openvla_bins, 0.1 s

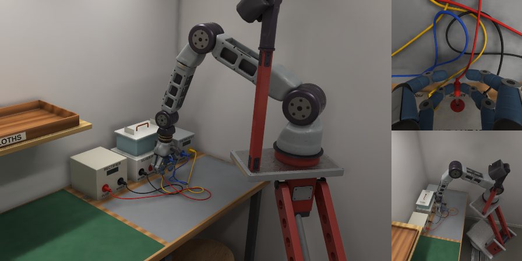R -143 178 1809, -10 92 38, -61 25 -75, 30, tips 18 -23 131, 18 23 131, -18 13 146, -18 -12 145. Base. Camera 861, 5 -93 -35

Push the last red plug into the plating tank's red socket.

127 128 129 128 128 128 60 128 128 128 128 128 128 128 128 128 128 128 128 128 128 128
